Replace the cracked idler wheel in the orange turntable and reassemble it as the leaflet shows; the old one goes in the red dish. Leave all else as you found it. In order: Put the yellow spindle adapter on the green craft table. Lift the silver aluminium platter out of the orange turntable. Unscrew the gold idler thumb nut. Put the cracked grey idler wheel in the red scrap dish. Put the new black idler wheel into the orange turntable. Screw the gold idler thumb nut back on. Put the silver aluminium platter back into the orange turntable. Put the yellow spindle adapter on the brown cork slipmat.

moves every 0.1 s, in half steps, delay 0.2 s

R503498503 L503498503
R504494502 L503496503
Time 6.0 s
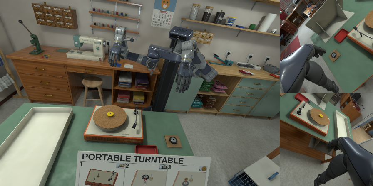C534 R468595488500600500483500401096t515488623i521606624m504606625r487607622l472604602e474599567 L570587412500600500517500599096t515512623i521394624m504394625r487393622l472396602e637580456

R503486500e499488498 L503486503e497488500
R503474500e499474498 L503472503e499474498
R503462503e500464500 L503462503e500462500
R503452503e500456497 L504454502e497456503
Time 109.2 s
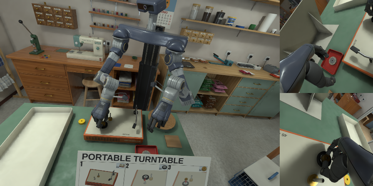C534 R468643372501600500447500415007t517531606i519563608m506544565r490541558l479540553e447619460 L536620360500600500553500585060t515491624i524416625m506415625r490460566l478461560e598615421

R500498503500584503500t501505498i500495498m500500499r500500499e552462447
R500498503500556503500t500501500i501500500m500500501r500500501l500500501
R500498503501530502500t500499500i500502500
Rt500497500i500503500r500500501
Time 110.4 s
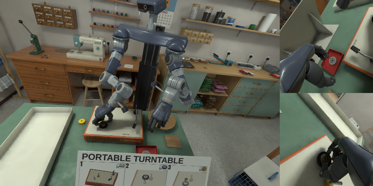C534 R468643372499600500413499450014t517527607i518567608m506544571r490540562l478540555e456614452 L536620360500600500553500585060t515491624i524416625m506415625r490460566l478461560e598615421

R497498500502394499500r500500502e438522554
R500500500500390500500r500500502
R500498500500390500500l500500501
R500498500500392500500r500500502l500500501
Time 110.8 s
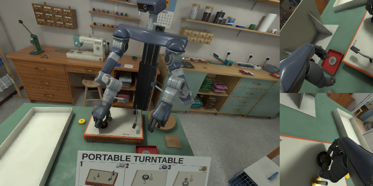C534 R468643371499600501472500404014t517527607i517567608m506543574r490540564l479539558e444619463 L536620360500600500553500585060t515491624i524416625m506415625r490460566l478461560e598615422

R499498498500394497500l500500501
R500500500500394497500
R500498500500394497500
R500498500502396499500
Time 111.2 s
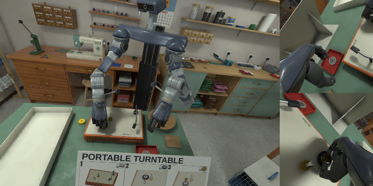C534 R468643371499600500550501413014t517527607i517567608m506543574r490540566l479539559e436615463 L536620360500600500553500585060t515491624i524416625m506415625r490460566l478461560e598615422

R503498500502398499500
R504498502499412498500t501505500
R503498503499440498500
R501498504500472500500
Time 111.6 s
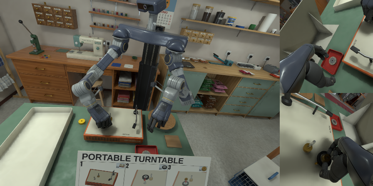C534 R468643370500600500595500469013t517527607i517567608m506543574r490540566l479539559e438602451 L536620360500600500553500585060t515491624i524416625m506415625r490460566l478461560e598615422

R500498503500504500500t500499499i500499499
R500498503500534500500t500502498i501495498m500500499r500501498l500501499e481524524
R497500503500568500500t501507496i502491496m500500497r500500497l501500498
R497500505500590500500t501510496i502490496l501500497
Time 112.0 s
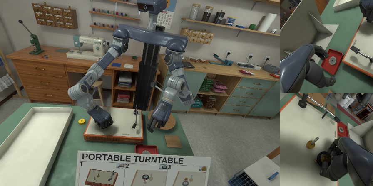C534 R468643370500600500595500470011t517529606i517566607m506543574r490540566l479539559e437602451 L536620360500600500553500585060t515491624i524416625m506415625r490460566l478461560e598615422

R498498504497600500500t501508497m500500497r500500497l501500497
R500498506497604500500t501509497i501491497m500500497r500500497
R500498506499606498500m500500497l500500498
R501498504500606500500t502510496i501490496m500500497r500500497l500500498
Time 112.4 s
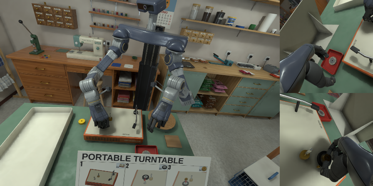C534 R468643371500600500551500414007t517531606i518564607m506543570r491540562l479539556e435615464 L536620360500600500553500585060t515491624i524416625m506415625r490460566l478461560e598615421

R500498503500608500500m500500497l500500498
R500498503498610501500e541504474
R500498503498612501500m500500497r499501498l500501498
R500498503501610502500
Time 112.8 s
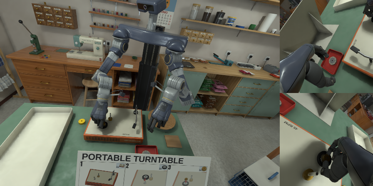C534 R468643372501600500474500404007t517532606i518563607m506544566r491540559l479539553e442619464 L536620360500600500553500585060t515491624i524416625m506415625r490460566l478461560e598615421

R500498503501606502500
R500498503500594503500t501507497i501493497m500501499e561462442
R500498503500568503500t500502499i500498499m500500501
R500498503501536502500t500499500i500501500r500500501l500500501
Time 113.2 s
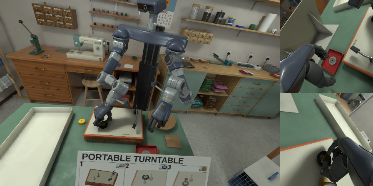C534 R468643372500600499414500449007t516531606i518563607m506544564r490541558l479540552e455614452 L536620360500600500553500585060t515491624i524416625m506415625r490460566l478461560e598615421

R498498501500502500500t501498500i500503500
R497498503500472500500t501497500i500503500
R497498503503440500500
R496500501503414500500t500499500e443526544
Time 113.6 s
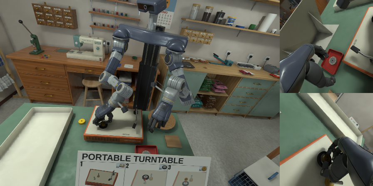C534 R468643372500600499411499454011t517529606i518566607m506544565r490541559l478540553e456614451 L536620360500600500553500585060t515491624i524416625m506415625r490460566l478461560e598615422

R497500500500398500500t500499500m500500503r500500502l500500502
R498500501500392500500m500500506r500500504l501498503
R498498501500390500500m500500505e445506543
R500498500500390500500m500500504r500500503l501499503
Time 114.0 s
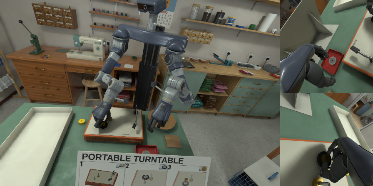C534 R468643371499600501463500407013t517527606i518567607m506543568r490540561l478540555e444619462 L536620360500600500553500585060t515491624i524416625m506415625r490460566l478461560e598615421

R499498498499392498500m500500503r500500502l500500503
R499498498499392498500m500500503r500500502
R500498500502394499500r500500502
R502498499502396499500r500500502l500501501
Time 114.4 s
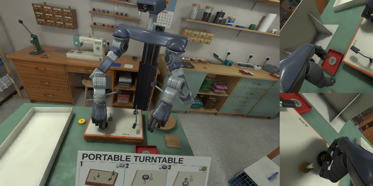C534 R468643371499600500543501409013t517527606i518567607m506543573r490540564l479539558e435615464 L536620360500600500553500585060t515491624i524416625m506415625r490460566l478461560e598615422

R503498500500398497500m500500501
R504498502500402497500t501503500i500497500
R503498503499428498500t500505500i500496500
R503496503499456498500
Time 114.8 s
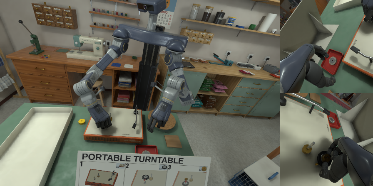C534 R468643371500600500593501464012t517528606i518566607m506543574r490540566l478539559e436603452 L536620360500600500553500585060t515491624i524416625m506415625r490460566l478461560e598615422

R501498504500480500500t500499500i500496500
Rt500500499i500499499
Rt501504498i501495498m500500498r500500498l500500499
Rt501510496i502492496m500500497r500500497l501500497
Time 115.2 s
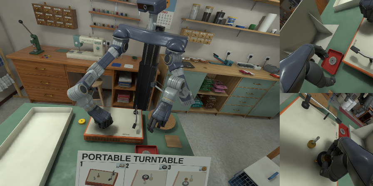C534 R469643371500600500599500483010t517529606i518563608m506543574r490540566l478539559e439598447 L536620360500600500553500585060t515491624i524416625m506415625r490460566l478461560e598615422

Rt501510496i502491496m500500497
R500498503500512500500t501511496i502490496m500500497r500500497
R500498503500528500500m500500497r500500497l501500498
R497500503498556501500t501511495m500500497l500500498
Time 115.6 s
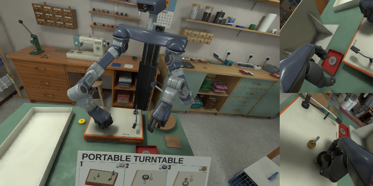C534 R469643371500600500598500480008t518530606i519562607m506543571r490540563l479539556e439599448 L536620360500600500553500585060t515491624i524416625m506415625r490460566l478461560e598615422

R497500503498582501500i501490495m500500497r500500497l500500498e469556559
R495500504500596500500m500500497l500500498
R497500505499600498500
R498500504499600498500m500500497r500501497l500501498
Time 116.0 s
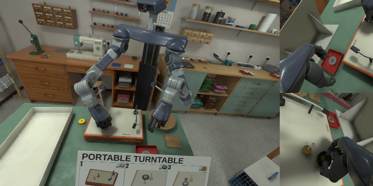C534 R468643371499600500573501432007t518531606i518562608m506543567r490540560l479540554e433610460 L536620360500600500553500585060t515491624i524416625m506415625r490460566l478461560e598616421

R498500504499600498500
R498500504500602500500
R498498504500608500500m500501498r500501499l500501499
R498498504500610500500e546498468
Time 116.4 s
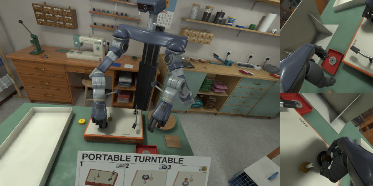C534 R468643371500600500506500400007t518531606i518563608m506543564r490541557l478540552e437618465 L536620360500600500553500585060t515491624i524416625m506415625r490460566l478461560e598615421

R500498506500612500500
R498498504500610500500m500501500r499501499l500501499
R500498503500604500500
R500498503500584500500t501506498i501494498r500501500e553466448
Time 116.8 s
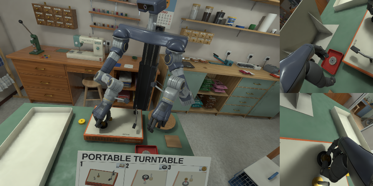C534 R468643372500600500431500428008t518531606i518563608m506545563r490542556l478541551e449616456 L536620360500600500553500585060t515491624i524416625m506415625r490460566l478461560e598615422

R498498504498554501500t501500500i500499500m500499500r501499501l500499501
R498498504500520500500t500498500i500502500
R500498503500490500500t500497501i500503500
R497498503500458500500t500496501i500503500
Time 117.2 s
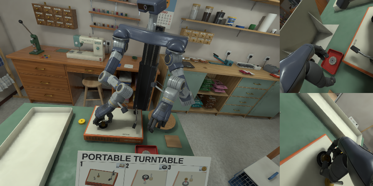C534 R468643372499600500407499463009t518530607i518563608m506544563r491541557l478541551e457612449 L536620360500600500553500585060t515491624i524416625m506415625r490460566l478461560e598615421

R497500500500426500500t500497500
R498500501502406499500t499499499i499502500m500500504r500499502l501500501e438526551
R498500501500396500500m500499506r499499504
R498500501500390500500l500500502
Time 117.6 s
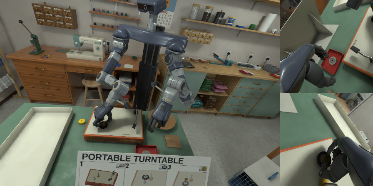C534 R468643372500600500435500424014t518526607i518566608m506544563r491541557l478541552e448616457 L536620360500600500553500585060t515491624i524416625m506415625r490460566l478461560e598615421

R500498500500388500500m500500505r500499503l501497503
R502498499499390498500r500500502l501498503e452486521
R500500500499396498500r500500502
R500500500500398497500l500500501
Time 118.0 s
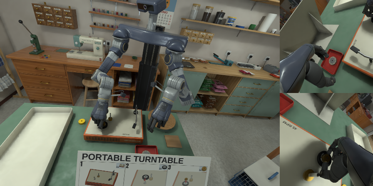C534 R468643371499600500512501401014t517527606i517567608m506543570r490540562l479539555e437617465 L536620360500600500553500585060t515491624i524416625m506415625r490460566l478461560e598615422

R500500500502398499500r500500501l500500501
R503500500502400499500l500500501
R504500502502400499500
R504498502500408497500t501505500i501495500m500500503r500500503l500500503
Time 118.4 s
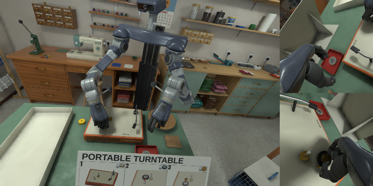C534 R468643371499600500577501436014t517527606i517567608m506544571r490540563l479539556e433608459 L536620360500600500553500585060t515491624i524416625m506415625r490460566l478461560e598615422

R503498503499434498500
R503498503499462498500i501495500
R501498504500482500500t500498500
Rt500502498i500497498r500501499
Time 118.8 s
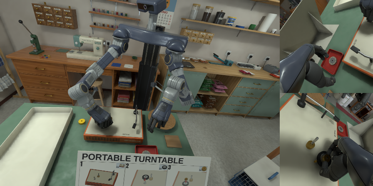C534 R469643370500600500598500481009t518530607i518564608m506544574r490540566l479539559e438598448 L536620360500600500553500585060t515491624i524416625m506415625r490460566l478461560e598615422

Rt500506496i501493496m500500497r500500497l501501498
Rt501510496i502491495
R498498501500504500500t501512495i502489494m500500497r500500497l501500497
R498498501500516500500t501514494i502486493m500500497r500500497l500500498
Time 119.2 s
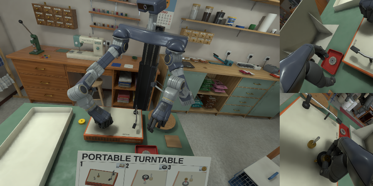C534 R469643371500600500599500484008t518530606i518563607m506544572r490540564l479540558e439597447 L536620360500600500553500585060t515491624i524416625m506415625r490460566l478461560e598615422

R497498503498534501500t501515493i502486492m500500497r500500497l500500498
R497500503498562501500t501516492i503483491m500500497r500500497l500500498
R497500503500586500500t501517492m500500497r500500497l500501498e469556562
R498500504499598498500m500500497l500501498e487562562
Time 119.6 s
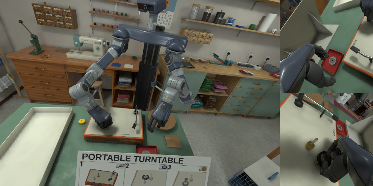C534 R468643371499600500591501458007t518531606i519563607m506544568r490540560l479540555e435604453 L536620360500600500553500585060t515491624i524416625m506415625r490460566l478461560e598615422

R499500508499604498500e512564553
R501500507499606498500t505517492m500500497r500501498l500501498
R501500507500606500500
R502500506500606500500
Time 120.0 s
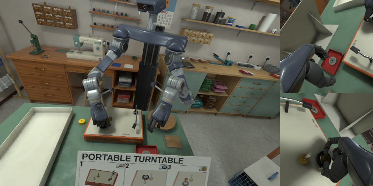C534 R468643371500600500537500407006t514532606i527561608m506544565r491540558l479541553e436616465 L536620360500600500553500585060t515491624i524416625m506415625r490460566l478461560e598615422

R504502505500608500500i494483489m500501499r499501499l500501499
R504502505500610500500t507516491
R503500503501612502500e555480444
R500500503501608502500i499482489r500502499
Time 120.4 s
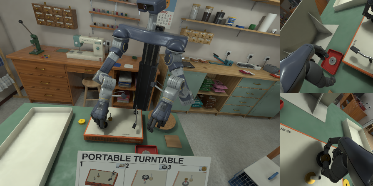C534 R468643372501600499458500409007t518532607i522562609m506544563r490541556l478542551e445619462 L536620360500600500553500585060t515491624i524416625m506415625r490460566l478461560e598615422

R501500502501598502500
R500500503501572502500
R500500503501544502500
R500500503501522502500
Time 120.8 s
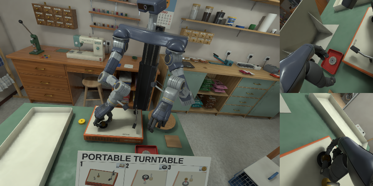C534 R468643372500600499410500456007t518531607i520562608m506545563r490543556l478542551e457614451 L536620360500600500553500585060t515491624i524416625m506415625r490460566l478461560e598615421

hold
R498498504
hold
Rt505514493i501485491
Rt502505498i500494498
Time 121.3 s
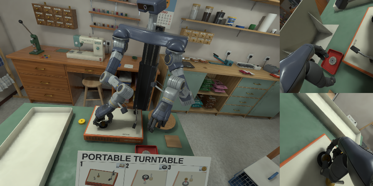C534 R468643372499600499406499465007t517531607i520562609m506545563r490543556l478542551e459612449 L536620360500600500553500585060t515491624i524416625m506415625r490460566l478461560e598615421

Rt499499500i499501500
Rt498498500i498503500
Rt499496501i499504500
Rt500496501i500504500
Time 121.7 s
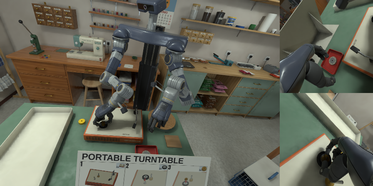C534 R468643372499600500406499465009t518530607i521563609m506545563r490543556l478542551e459612449 L536620360500600500553500585060t515491624i524416625m506415625r490460566l478461560e598615421

Rt500497500
Rt500499499m500500502r500499501l500499501
Ri499501500m500499503r500499502
R498500501500488500500i498500499m500499506r500497503l501498505
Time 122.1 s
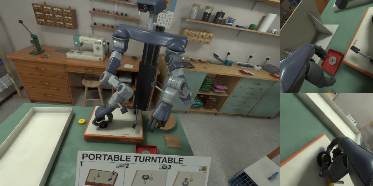C534 R468643372499600500406499465015t517526607i520567609m506545563r490543556l478542551e459612449 L536620360500600500553500585060t515491624i524416625m506415625r490460566l478461560e598615421

R498500501500472500500m500500506r500499506
R497500503500446500500m500500506l500500503
R497498503500422500500i499500500m500500504r500499503l500500503e445526543
R498500501502404499500m500500503r500500502
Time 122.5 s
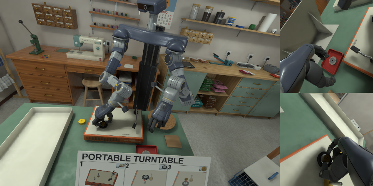C534 R468643372499600500416499445015t517526607i518567608m506544570r490541561l479540556e455615453 L536620360500600500553500585060t515491624i524416625m506415625r490460566l478461560e598615421

R498500501502396499500m500500502r500500502
R498498501499400498500r500500502l500500501
R500498500499408498500t500504500i500496500m500500501r500500503l501499502e454500529
R500500500499432498500t500505500i500495500m500500501
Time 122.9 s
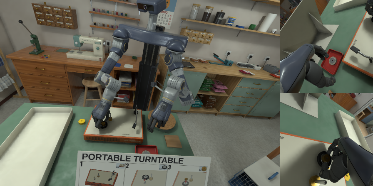C534 R468643371499600500474500403014t517526606i518567608m506544573r490541564l478540558e443620463 L536620360500600500553500585060t515491624i524416625m506415625r490460566l478461560e598615422

R499498498499460498500i500495500
R500498500500490500500i500495500
R500498503500516500500t500503498i501495498m500500499r500500499l500500499
R501500504500546500500t501510495i502490494m500500497r500500497l500500497
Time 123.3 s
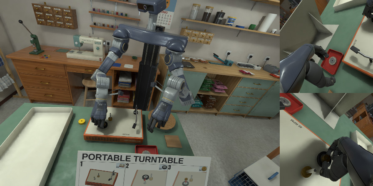C534 R468643371500600500507500400009t517530607i518563608m506544574r490540566l479539560e438619465 L536620360500600500553500585060t515491624i524416625m506415625r490460566l478461560e598615421

R500500506499572498500t502516491i503485490
R500498506499582498500t502515492m500500497r500500497
R500498506500582500500t504516492i504483491m500500497r500500497l501501497
R501498504500564500500m500500497e531482465
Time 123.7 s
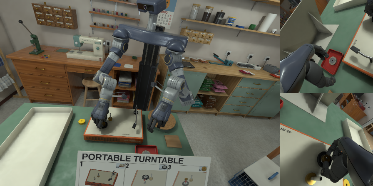C534 R468643371500600500463500407007t515531606i518562607m507544571r490540563l479539557e445620462 L536620360500600500553500585060t515491624i524416625m506415625r490460566l478461560e598615421

R503498503500542500500m500500497r500500497
R501498502501522502500m500500497r500500497l500500498
hold
Rt507516491i503484491m500500497r500501497l500500498
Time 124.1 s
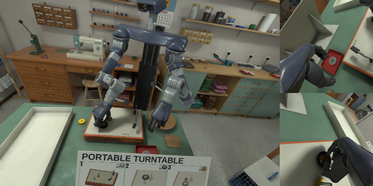C534 R467643372500600500434500425007t513531606i518562608m507544567r491540560l479540554e449617458 L536620360500600500553500585060t515491624i524416625m506415625r490460566l478461560e598615422

hold
hold
Rm500501498r499501499l500501499 Lt500502501i499497501m500504499
R510500496 Lt500508501i497490501m499521490
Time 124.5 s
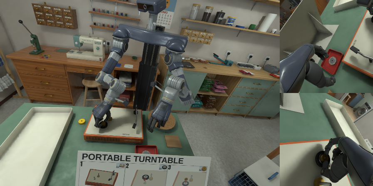C534 R466643372500600500433500426007t517531607i526561608m507544564r491541557l479540552e449617458 L536620360500600500553500585060t515491624i524416625m506415625r490460566l478461560e598615422

Rt504517490i495484489r499501499 Lt500515500i494484500m499535473
Lt500518498i493483498m500535458
Lt500514498m500521463
Li498494498m501507476
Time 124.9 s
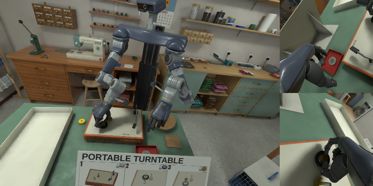C534 R467643372500600500433500426007t514532607i522562608m507545563r490542556l478541552e449617457 L536620360500600500553500585065t515504625i519400626m505449600r490460566l478461560e598615422

Rt509516491i500483490r500501499l500501499 Li498498499
Lm501500495
Rt508513493i500486492
Rt503505498i500494498l500499500
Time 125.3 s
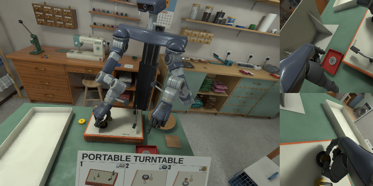C534 R467643372500600500433500426007t514532607i521562608m507545563r490543556l478542551e449617457 L536620360500600500553500585071t515512623i515396624m506456576r490460566l478461560e598615422

Rt500499500i500501500r500499501l500499501
Rt499498500i500502500
Rt499496501i500504500
Rt500495500i500504500
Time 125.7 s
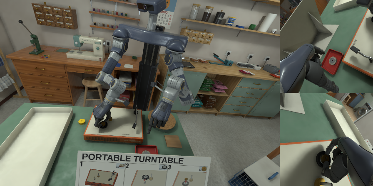C534 R468643372500600500433500426009t513530607i521563609m507545563r490542556l478541551e449617457 L536620360500600500553500585071t515512623i515396624m507456574r490460566l478461560e598615422

Rt502493500i499507500m500499505r500499504l501499502
Rt503496499i498505499m500500506l501498503
Rm500500507l501499505
Ri497500500m500500506r500500505
